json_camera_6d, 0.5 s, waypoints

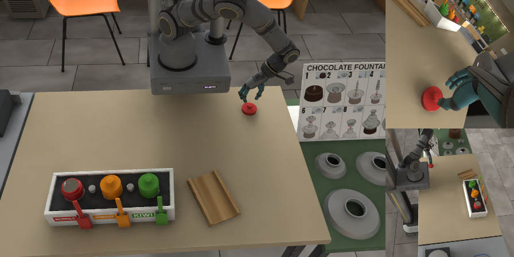R 217 -112 1275, -3 64 77, -97 16 -17, 32, tips 12 17 104, 18 61 105, 3 62 106. Base. Camera 962, 2 -64 -77
{"arm": {"position": [0.217, -0.112, 1.275], "rotation": [0.236, 0.750, -0.618, -0.971, 0.164, -0.172], "gripper": 0.032, "thumb": [0.012, 0.017, 0.104], "index": [0.018, 0.061, 0.105], "middle": [0.003, 0.062, 0.106]}, "base": [0.000, 0.000, 0.000]}

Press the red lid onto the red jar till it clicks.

{"arm": {"position": [0.218, -0.113, 1.276], "rotation": [0.236, 0.749, -0.619, -0.971, 0.167, -0.169], "gripper": 0.033, "thumb": [0.012, 0.017, 0.104], "index": [0.018, 0.061, 0.105], "middle": [0.003, 0.062, 0.106]}, "base": [0.000, 0.000, 0.000]}
